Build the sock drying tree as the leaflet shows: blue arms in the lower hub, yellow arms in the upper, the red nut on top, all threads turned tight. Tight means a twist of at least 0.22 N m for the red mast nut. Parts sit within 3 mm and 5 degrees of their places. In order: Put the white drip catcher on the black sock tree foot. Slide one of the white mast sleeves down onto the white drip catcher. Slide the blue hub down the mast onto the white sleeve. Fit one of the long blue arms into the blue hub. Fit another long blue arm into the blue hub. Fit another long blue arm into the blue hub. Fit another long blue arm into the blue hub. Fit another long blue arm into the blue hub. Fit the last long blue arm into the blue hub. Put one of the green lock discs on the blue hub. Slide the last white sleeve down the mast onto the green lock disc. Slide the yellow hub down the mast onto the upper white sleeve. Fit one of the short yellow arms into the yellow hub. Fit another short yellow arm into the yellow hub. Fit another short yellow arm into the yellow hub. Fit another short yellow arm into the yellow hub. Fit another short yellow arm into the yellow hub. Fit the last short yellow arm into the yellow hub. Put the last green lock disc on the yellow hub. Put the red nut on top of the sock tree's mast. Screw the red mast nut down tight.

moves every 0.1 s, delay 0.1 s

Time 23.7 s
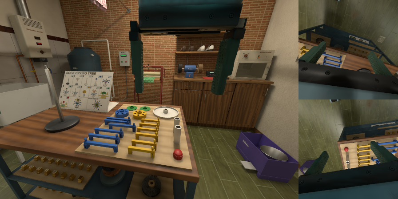C520 R513514295501600500400501507110e574496267 L429522287499600500400499507110e382492231 E505520

hold
R500498499 L500498500
R500493499e500491497 L500492499e502491496
R500485499e500483495 L500485498e503482494
R500479498501500500500e499478494 L500480498501500500500e503476493
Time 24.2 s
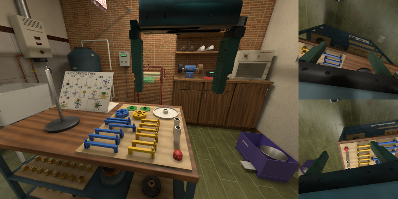C520 R513514295501600500400501507110e574497267 L429521287500600500400500507110e383493231 E505520

R500476499e497477494 L500476499e504475495
R500473501e495476494 L500473500e506474496
R500476501e496478495 L500476501e505476497
R500479500e497480496 L500479501e503478498
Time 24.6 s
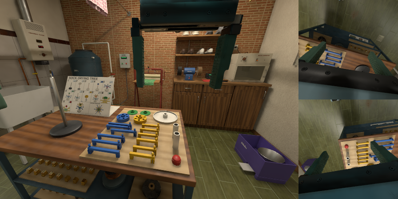C520 R513513298501600501400501507110e573497267 L429520290500600501400499507110e385492231 E505520

R500480500e498480496 L500480500e502479498
R500479500e498479496 L500479500e502478497
R500479500e498479496 L500480500e502478497
R500479500e497479496 L500479500e503478498
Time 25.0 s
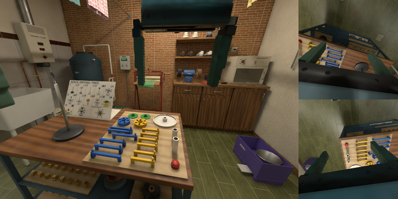C520 R513513300501600501400501507110e571495268 L429520292500600501400500507110e386490233 E505520

R500480501e498480496 L500480500e502479498
R500481501e498480496 L500480501e502479498
R499481500e498480497 L500480501e502479499
R500481500e498480497 L500481501e502479499
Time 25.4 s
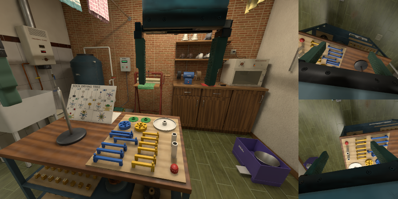C520 R513513302501600500400501507110e571497268 L429520295500600501400499507110e387491234 E505520

R500484501e499481498 L500484501e501480499
R500489502e501485499 L500489501e500483499
R500496502499500500500e501493501 L500497501499500500500e500491501
hold
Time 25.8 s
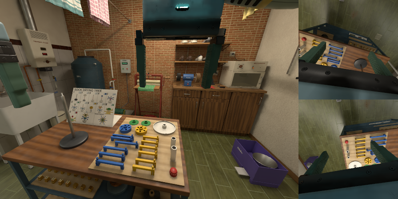C520 R513515305501600500400501507110e571497270 L430523297499600501400499507110e388491236 E505520

R500501500
R500499499
hold
R502500499
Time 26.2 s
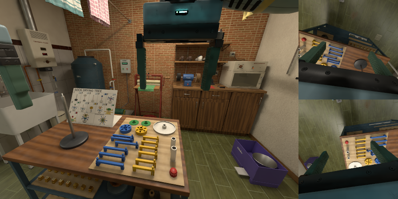C520 R513516306501600499400501507110e571497270 L430523298500600500400500507110e388490236 E505520

R511505497500504500500
R523512494500508500500
R536518491500511500500
R545523489500514500500e552509489
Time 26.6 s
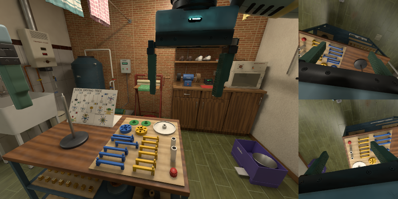C520 R520519304501600500401501515110e577498270 L430523298500600500400500507110e388490236 E505520

R548525488500515501500e554510484
R548525487500515501500
R548524487500515500500
R548525487499515500500
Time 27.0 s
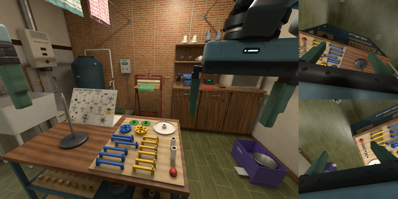C520 R541530299500600500407500536110e600503264 L430523298500600500400500507110e388490236 E505520

R548525487499516500500e543518475
R548525488500516500500e540519473
R548524488500515500500
R548525488499515500500e535531477
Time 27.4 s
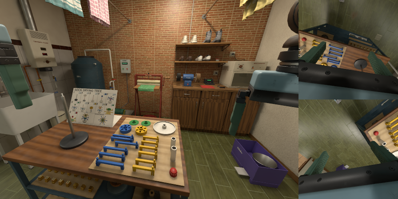C520 R564543293499600500419499559110e624514252 L430523298500600500400500507110e388490236 E505520

R548525488499515499500e533534476
R548525488500515499500e530532471
R548525487500515500500e526530467
R548525487500515500500e523530465
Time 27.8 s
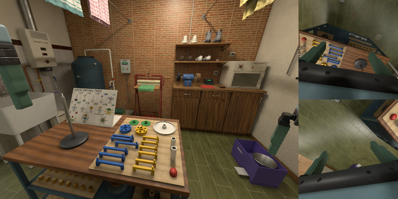C520 R583553288500600500433500574110e634525243 L430523298500600500400500507110e388490236 E505520

R547524488500515500500e519532468
R545523489500514500500e515531470
R536519491500511499500
R525513493500508499500 L500500500
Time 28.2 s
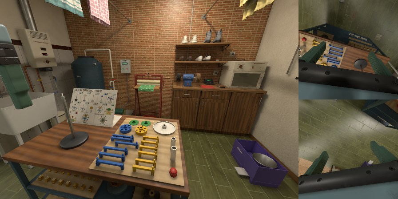C520 R602563283499600500450500587110e643539229 L430523298500600500400500507110e388490236 E505520

R512506497
hold
hold
R500500500500501500500
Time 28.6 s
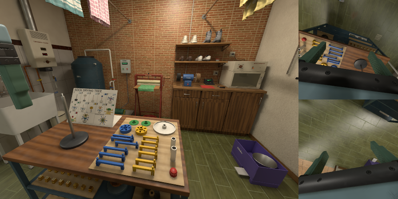C520 R607566282500600500455500589110e645543224 L430523298500600500400500507110e388490236 E505520

hold
hold
hold
B505504494
B514511485
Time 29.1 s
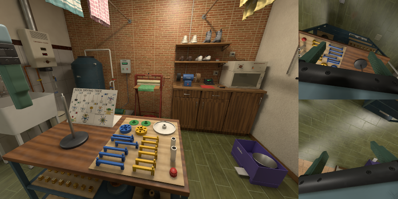C520 R607566282500600500456500590110e645543224 L430523298500600500400500507110e388490236 E505520

B523518474
B531524466
B538528459
B541530456
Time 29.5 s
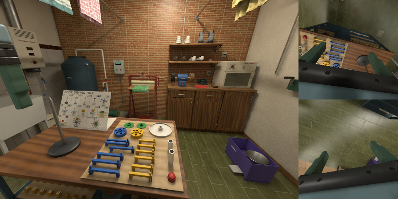C520 R607566282500600500456500590110e644543224 L430523298500600500400500507110e387490241 E505520

B541531456
B538529458
B533525463
B526520470
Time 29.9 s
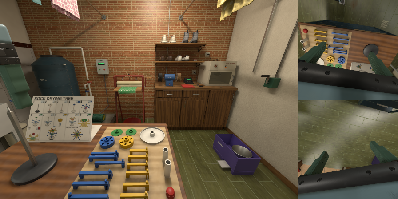C520 R607566282500600500456500590110e645543223 L430523298500600500400500507110e388490236 E505520

B518514480
B508506491
hold
hold
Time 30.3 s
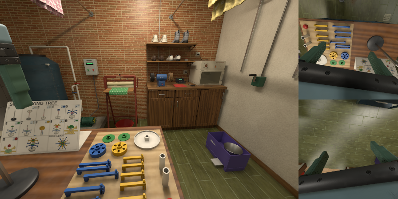C520 R607566282500600500456500590110e646543223 L430523297500600500400500507110e389490235 E505520

hold
hold
hold
hold
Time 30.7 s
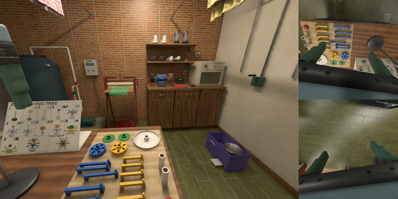C520 R607566282500600500456500590110e645543224 L430523298500600500400500507110e388490236 E505520

hold
hold
hold
E501501
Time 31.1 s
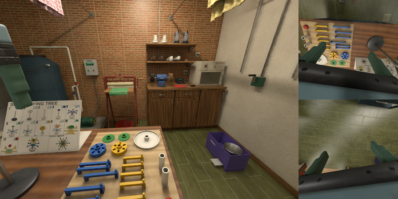C520 R607566282500600500456500590110e645543224 L430523298500600500400500507110e388490236 E505520

E514510
E541528
E574551
E600568
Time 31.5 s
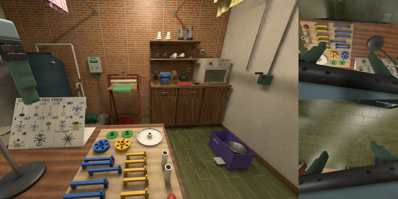C524 R612564272500600500464500593110e644542211 L436521304500600500401500516110e389489247 E510524

E608574
E595565
E564544
hold
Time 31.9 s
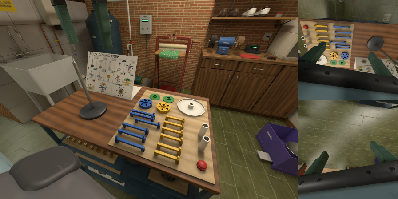C541 R620558223500600500506500600110e623536154 L473515326500600500417500556110e407483293 E535541

hold
hold
hold
hold
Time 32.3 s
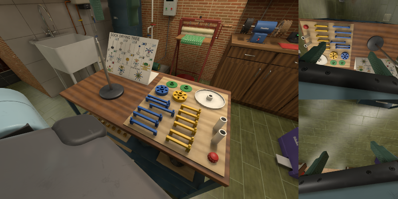C544 R619557215500600500514500599110e617535146 L481514328500600500422500562110e412482300 E539544

hold
L499499513505497495500
L499497528510494490500
L496494541515492485500
L494491550518490481500
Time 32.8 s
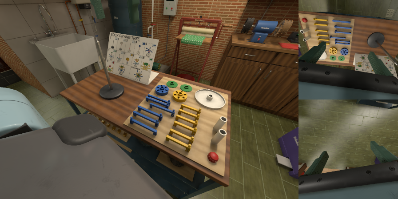C544 R619557215500600500514500599110e617535146 L480514333507599508419501559110e409483301 E539544

L492488554520490480500
L491485555521491480500
L489481552521492480500
L487478551521493481500
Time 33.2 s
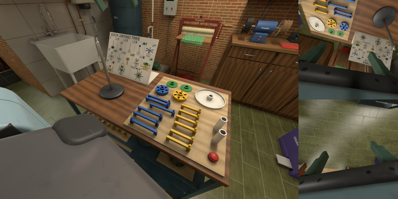C544 R619557215500600500514500599110e617535145 L476508358533585541413511548110e395495302 E539544

L485475550523493481500
L483473548524494480500
L481471544525495480500
L480469541526497481500
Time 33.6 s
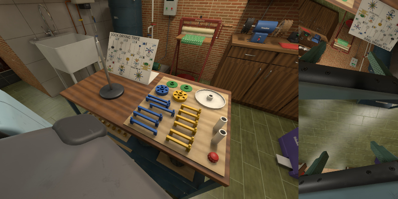C544 R619557215500600500514500599110e617535145 L470498377547559566413519545110e388504304 E539544

L482467535527498481500
L483467528527499482500
L486467520528501483500
L488469513529503485500
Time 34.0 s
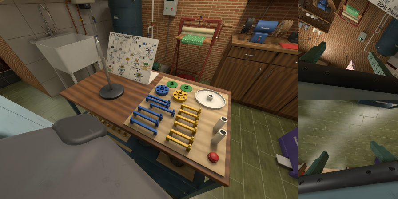C544 R619557215500600500514500599110e617535145 L462484392555516582417524551110e382521309 E539544

L493471503529505486500
L498474495529506487500
L503479489527507490500
L506484484524508492500
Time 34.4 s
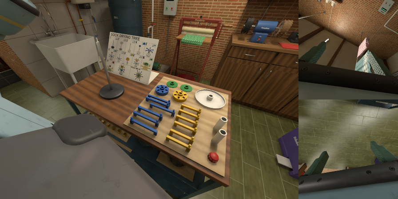C544 R619557215500600500514500599110e617535145 L459471393560466572427513567110e381539314 E539544

L506488483520507494500
L505493486514505496500
L505497489509504498500
L505498491508503499500
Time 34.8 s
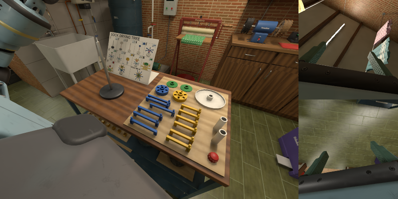C544 R619557215500600500514500599110e617535145 L462467387562446556433500574110e382543315 E539544

Re500501500 L506498491508503499500
L507498490507503499500
L506500492506503499500
L504494489508503499500
